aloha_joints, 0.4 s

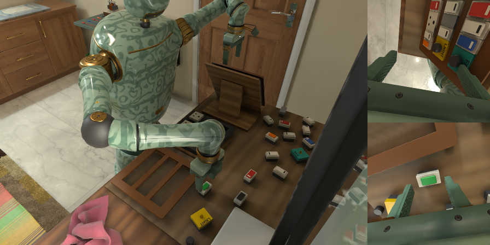R joints 104 42 -97 90 -121 99 23, 572 -242 77, 0 0 -100, 10 100 0, 57. L joints 156 69 -119 134 154 -114 99, 364 286 250, 0 0 -100, 0 -100 0, 110. Torso joints 213. Base. Camera 814 -682 740, -46 62 -64, 80 60 -1
[2.723, 1.207, -2.070, 2.335, 2.694, -1.996, 1.723, 1.00, 1.807, 0.741, -1.700, 1.564, -2.106, 1.727, 0.393, 0.52, 0.213, 0.000, 0.000, 0.000]

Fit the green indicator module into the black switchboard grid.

[2.722, 1.207, -2.070, 2.334, 2.694, -1.996, 1.723, 1.00, 1.794, 0.742, -1.700, 1.567, -2.114, 1.714, 0.408, 0.52, 0.213, 0.000, 0.000, 0.000]
